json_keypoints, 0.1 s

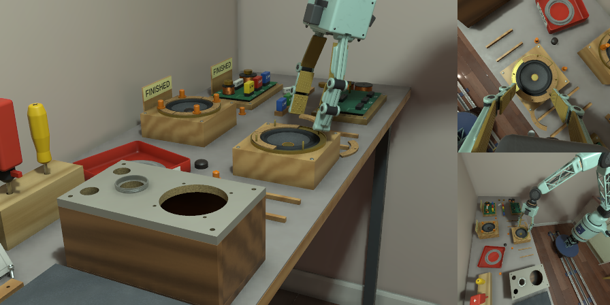R 957 -38 962, 18 18 -97, 70 -71 0, 102. Camera 614 1003 1316, 42 -83 -38, -90 -45 -2
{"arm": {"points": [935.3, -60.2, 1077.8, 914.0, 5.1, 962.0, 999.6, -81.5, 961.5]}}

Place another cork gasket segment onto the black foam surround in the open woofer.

{"arm": {"points": [935.4, -60.3, 1071.1, 914.0, 4.5, 955.4, 999.3, -80.8, 954.7]}}
